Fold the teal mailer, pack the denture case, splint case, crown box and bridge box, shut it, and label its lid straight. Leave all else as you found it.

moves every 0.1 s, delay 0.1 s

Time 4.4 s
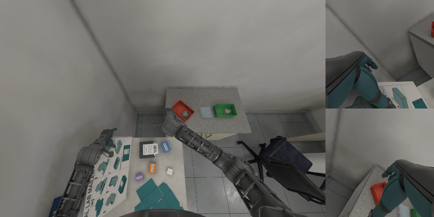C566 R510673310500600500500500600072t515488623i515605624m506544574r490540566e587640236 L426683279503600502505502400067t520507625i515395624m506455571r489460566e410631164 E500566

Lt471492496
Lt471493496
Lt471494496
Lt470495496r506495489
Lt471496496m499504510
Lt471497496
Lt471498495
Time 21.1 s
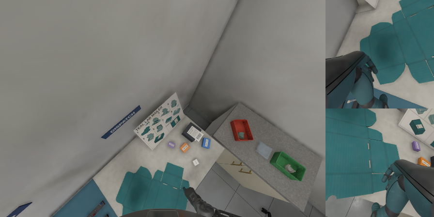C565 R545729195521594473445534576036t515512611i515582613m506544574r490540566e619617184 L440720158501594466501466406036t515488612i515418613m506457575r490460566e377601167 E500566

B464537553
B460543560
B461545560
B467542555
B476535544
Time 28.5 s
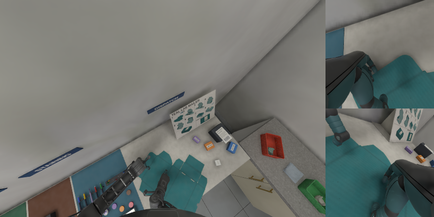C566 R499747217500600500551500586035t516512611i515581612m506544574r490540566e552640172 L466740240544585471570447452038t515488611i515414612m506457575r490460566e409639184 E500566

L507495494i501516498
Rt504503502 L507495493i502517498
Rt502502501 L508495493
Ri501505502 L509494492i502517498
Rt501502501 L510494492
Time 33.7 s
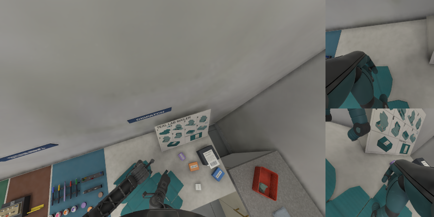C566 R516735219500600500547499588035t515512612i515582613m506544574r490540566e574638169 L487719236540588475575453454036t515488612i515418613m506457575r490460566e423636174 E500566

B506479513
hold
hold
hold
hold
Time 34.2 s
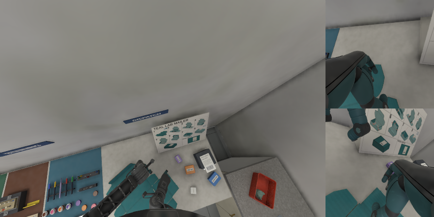C566 R495738215500600500550500587035t515512612i515582613m506544574r490540566e555641164 L467723233539588474573453451036t515488612i515418613m506457575r490460566e404640173 E500566

hold
hold
R500500499500498500500 L498497502
R503498496500488500500 L486483514500501500500
R507497493500477500500 L472468525499503499500
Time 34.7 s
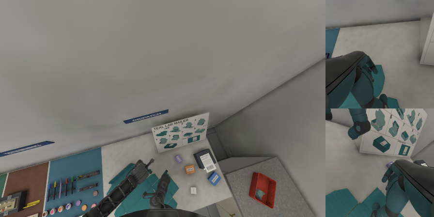C566 R496738215500600500548500588035t515512612i515582613m506544574r490540566e555641164 L467722234539588474573453451036t515488612i515418613m506457575r490460566e404640173 E500566

R509497491500470500500 L460465529499505499500
R509497490500469500500 L454472523499506498500
R508496489500469500500 L446483511498507498500e454473507
R508496490500469501500 L441492500498508498500e450463503
R508496491500469501500 L441501490498508498500
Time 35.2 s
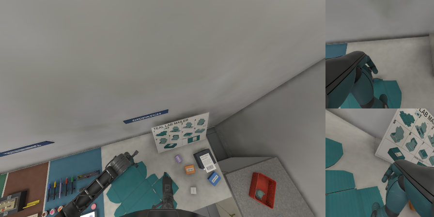C566 R500736210501600500498500600035t515512612i515582613m506544574r490540566e573640165 L444708244539587468567450445036t515488612i515418613m506457575r490460566e387632177 E500566

R509497490500469500500 L446508481498508497500
R509497490500469500500 L455519473498507498500
R509496490499470500500e534494523 L464529467499506499500
R510496490499470500500 L475541463499504499500
R509497491500471500500 L483545464499503499500
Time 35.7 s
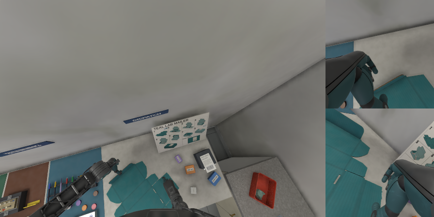C566 R504734205501600500446500584035t515512612i515582613m506544574r490540566e592637173 L421717232537584461558446439036t515488612i515418613m506457575r490460566e370613175 E500566

R505498494500481501500 L491531476
L497513490
hold
hold
hold
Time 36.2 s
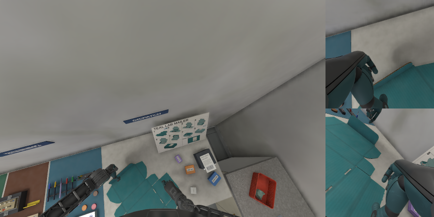C566 R506734203500600500429500570035t515512612i515582613m506544574r490540566e599635180 L417727223537584460556445438036t515488612i515418613m506457575r490460566e371613172 E500566

hold
hold
R499500500
hold
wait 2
R500518501 L499519500
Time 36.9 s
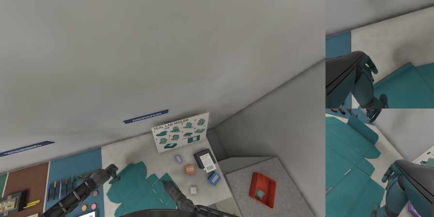C566 R506734203500600500429500570035t515512612i515582613m506544574r490540566e599635180 L417727224537584460556445438036t515488612i515418613m506457575r490460566e371613172 E500566

R499534501500499500500 L499538500
R500539502 L500543500500499500500
R500531502 L500535500e516521506
R500524501 L499526500
R499517500 L499518500
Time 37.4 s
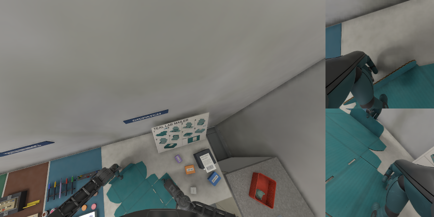C566 R506748204500600500428500570035t515512612i515582613m506544574r490540566e592639180 L417744223537584460557445438036t515488612i515418613m506457575r490460566e378623173 E500566

R500509500 L500510500
hold
hold
Li500495501
L502502497i500494501
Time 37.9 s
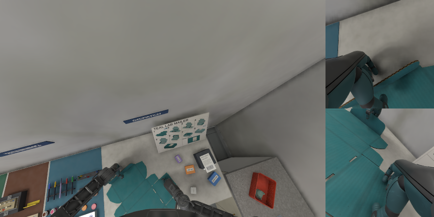C566 R515748205500600500427500569036t515512611i515582612m506544574r490540566e600637182 L426744224537585462558447439034t515488612i515422612m506457575r490460566e391623173 E500566

R500507501t501500502i501500502 L502500496i500493502
R500509501 L503497495i499493502
Re496504505 L505497494i500493502
L506498492
L507499491i500497501
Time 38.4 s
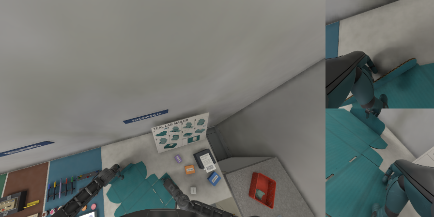C566 R505750204500600500429500570036t515511611i515581612m506544574r490540566e589641180 L418746223537584461557446438037t515488611i515416613m506457575r490460566e380625173 E500566

L507500490
L507500490i500500501
Rt501502503i501501503 L507500489
L507501490i500501500
Ri501502503 L506501491i500501500
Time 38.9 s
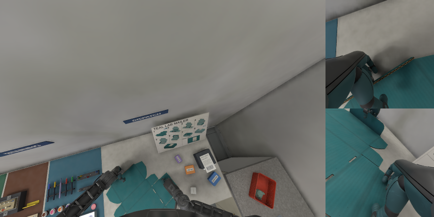C566 R505750204500600500429500570036t515511611i515581612m506544574r490540566e589641181 L421745219537584461557446438037t515488612i515416613m506457575r490460566e382625171 E500566

R502510500 L506500491i500501500
L506500491i500501500
Rt501503502i501503502
Ri501504502 Li500501500
Rt501504502 Lm500500499
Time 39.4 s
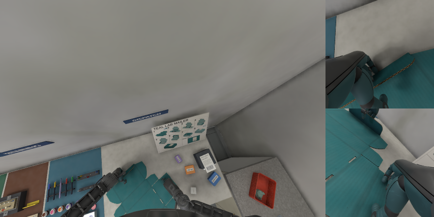C566 R505750204500600500429500570036t515511611i515581612m506544574r490540566e590641181 L423746217537584460557446438036t515488612i515417613m506456574r490460566e383625169 E500566

hold
R501510500t501504502 L501499497i500502500
L501497497
Rt501505502i500504503 L501494497
L501491497i501503500
L501489497
Ri500505503 L502487497i501504500
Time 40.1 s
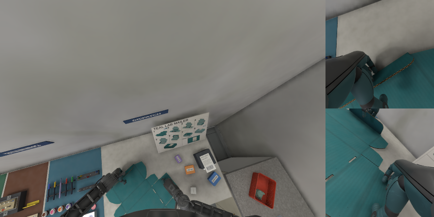C566 R505750204499600500429500570036t515511611i515581612m506544574r490540566e590641181 L423743216537584460557446438037t515488612i515416613m506456574r490460566e382624169 E500566

L502487497m500501500
Rt501506502 L502491497m500501501
Li501505499
L501499498
Rt501506501i500506502 Li501506499
L501496497
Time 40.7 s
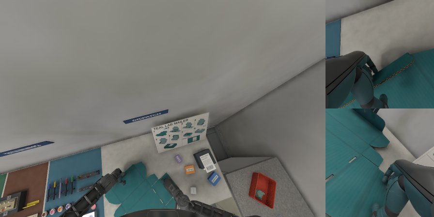C566 R505750204499600500429499570036t515511611i515581613m506544574r490540566e590641181 L424739216537584460557446438036t515488612i515417613m506457574r490460566e380621167 E500566

L504479494m500499500
Rt502506502 L508460490e484475492
L513450486i501506500e482470491
Rt502506501 L516450483
Ri500505503 L520452479i501506500
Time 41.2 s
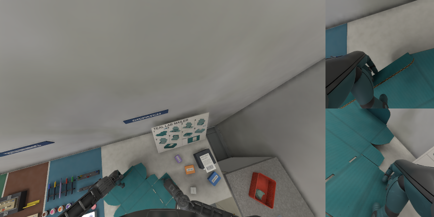C566 R515747205499600500427499569036t514512611i515582612m506544574r490540566e600638183 L436724213537584461558446439036t515488612i515417612m506456574r490460566e386610164 E500566

L522454475e488473493
L526458472e483477505
L528463469e482483515
Rt502505501 L531468466501500500500e488491513
L533472463502500501500i500503500e496499507
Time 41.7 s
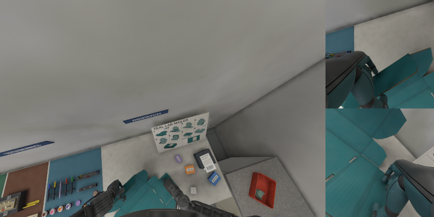C566 R505750204499600500429499570035t515513611i515582612m506544574r490540566e590641181 L437705202536584461557446438035t515488612i515420612m506456574r490460566e368601164 E500566

L536478461502500502500i500502500e505509499
Ri501505503 L536484460503500503500e513517493
L537490459504500504500i500500501e519523489
L537495459504500504500e526524484
Rt502504501 L538501459504500503500i500499501e533522477
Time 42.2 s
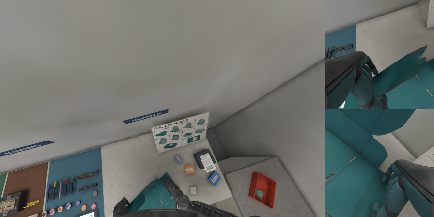C566 R505750204499600500428499570035t515513611i515582612m506544574r490540566e590641181 L454695183532589466560454435035t515489612i515422612m506456574r490460566e372606163 E500566

L538506459504500503500i500498501e535523479
L537512460504500504500i500497502e538523481
L535517462504500504500t500499500i500496502
L533523463504500504500
Ri499506504 L531528466504500504500t501498500i500495502
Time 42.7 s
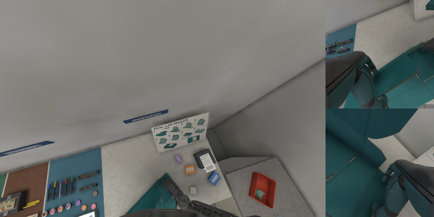C566 R505750204499600501429499570034t516514611i516582612m506544574r490540566e589641181 L472699163525593473563463431035t515489612i515422612m506456574r490460566e390617152 E500566

Rt501503501 L529533469504500503500
L526537472503500503500i500494502
Rt501502501 L523541475502500502500i499493502
L518538481
L501509499i500492501e504505503
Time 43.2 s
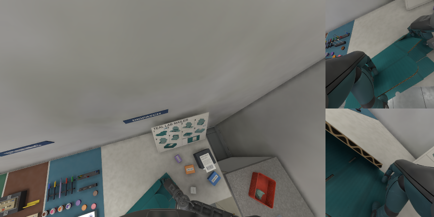C567 R505750204498600501429498570033t515514611i515581613m506544574r490540566e589641181 L487715146519596480565472429034t515488612i515421613m506456574r490460566e413624146 E500566

Rt501501501 L484477518498500499500e472494503
L471460530497500498500t500499499i500494500e453486505
Rt500500501i500507503 L468460533496499496500
L465465536495499496500i499500500
Ri500508503 L463469538495500496500t500501500i500502500
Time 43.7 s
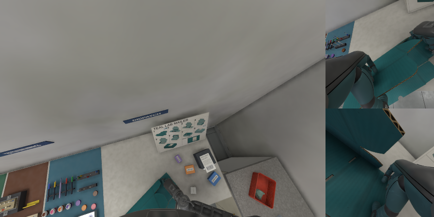C566 R505750204498600501428498570033t515514611i515581613m506544574r490540566e589641181 L481707154522595477564468430038t516487611i515413613m506456574r490460566e402621148 E500566

L461475541495500496500i500503500
L460482543495500495500i500504500
Ri500509503 L459489544495500495500i500504499e454484536
Rt499499500 L458494544495500496500e456483541
L458501544495500496500
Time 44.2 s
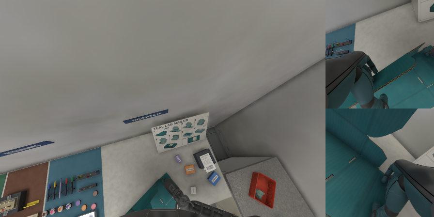C566 R505750204498600501429498570033t515514611i515581613m506544574r490540566e590641181 L462696174530590468561457433037t516488611i515417613m506456574r490460566e378612160 E500566

L459507544495500496500
Ri500510503 L460512544495500496500
R501507500 L461513542496500496500
R501496500t498499501 L463506540
R501482500 L466498536499500499500
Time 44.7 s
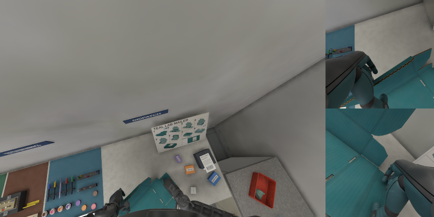C566 R505750204498600501429498570034t515513610i515581613m506544574r490540566e589641181 L443699196536585461557447437036t516488611i515418612m506456574r490460566e361602182 E500566

R501471500t500499501i500504500 L479495523
R501468499i500494498
R501479499i500492497
hold
R499499501i500497499 L499501500
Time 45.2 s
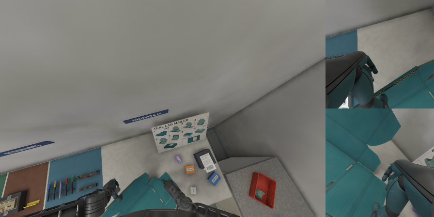C566 R506739204500600500428500570037t515512612i515585614m506544574r490540566e596637180 L434698205537584460556445438036t516488611i515418612m506456574r490460566e356594191 E500566

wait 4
L500501499
hold
hold
hold
R500481500
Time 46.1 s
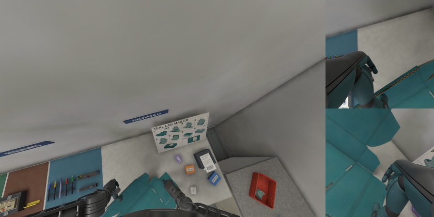C566 R505739204500600500428500570036t515512612i515582613m506544574r490540566e597637180 L433698205537584460556446438036t516488611i515418612m506456574r490460566e356594191 E500566

R500465500e518490503
R501470499
hold
L499500500
hold
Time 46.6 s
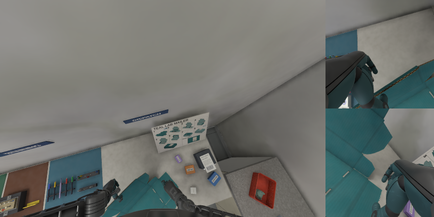C566 R505728204500600500428500570036t515512612i515582613m506544574r490540566e602634181 L433698205537584460556446438036t516488611i515418612m506456574r490460566e356594191 E500566

R500500500
R500495500e500495500 L500495500e500495498
R500487500e500486500 L500487500e500487498
R501479500e500479500 L500479500e500479499
R500476500e501477500 L500476501e500476501
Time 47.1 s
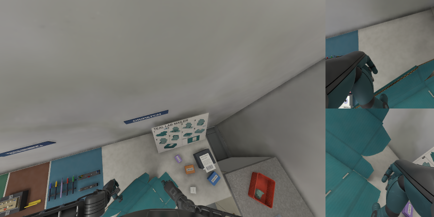C566 R515724205500600500427500569036t515512612i515582613m506544574r490540566e612631184 L443693205538584461557446439036t516488611i515418612m506456574r490460566e366590189 E500566

R500477500e500478500 L500477501e500477501
R500482500e498480500 L500482500e501481498
R500490501e498488500 L500490500e501489498
L500497500
hold
